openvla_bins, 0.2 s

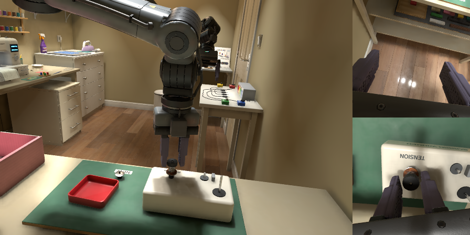R -8 99 559, -7 94 33, 98 1 19, 31. L 120 -176 1007, -12 90 -42, -99 -12 3, 94. Base. Camera 1190, 7 -94 -33

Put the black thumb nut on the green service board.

128 128 128 128 129 128 54 128 128 128 128 128 128 255 128 128 128
